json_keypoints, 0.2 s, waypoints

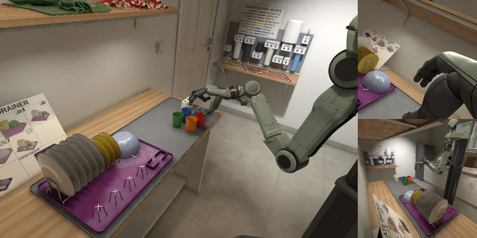R 530 231 227, 23 53 -82, 53 64 56, 70, tips 19 12 149, 30 101 150, 8 100 150, -13 49 80. Base. Camera -251 768 726, 75 -42 -52, -44 -90 9
{"arm": {"points": [502.9, 167.6, 324.8, 506.7, 202.5, 201.6, 553.9, 259.8, 251.9], "thumb": [19.2, 11.8, 148.7], "index": [30.3, 100.9, 149.7], "middle": [8.5, 100.3, 149.9], "ring": [-13.4, 48.6, 80.2]}, "base": [0.0, 0.0, 0.000]}

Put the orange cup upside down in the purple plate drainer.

{"arm": {"points": [507.6, 156.7, 298.5, 514.6, 218.2, 186.3, 570.5, 255.2, 246.1], "thumb": [19.3, 11.7, 148.7], "index": [30.8, 100.9, 149.7], "middle": [8.5, 99.8, 149.4], "ring": [-13.4, 48.6, 80.5]}}
